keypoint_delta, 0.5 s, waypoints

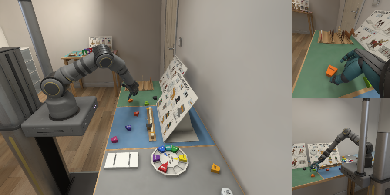R -123 555 1061, -42 86 29, 57 0 82, 35, tips 13 6 105, 13 70 105, 5 37 62. Base. Camera 1386, -1 47 88, 100 2 0

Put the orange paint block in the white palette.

R486531510504501507494501493t500505500i500491500m500500500 B500500500
